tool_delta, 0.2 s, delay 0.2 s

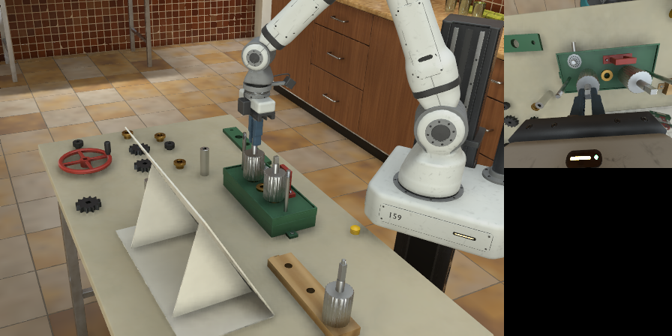R 30 609 1317, 0 100 0, 45 0 -89, 11. Base. Camera 776, 2 47 89, 100 -4 0

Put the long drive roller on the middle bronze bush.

R500500501500500500515 B500500500
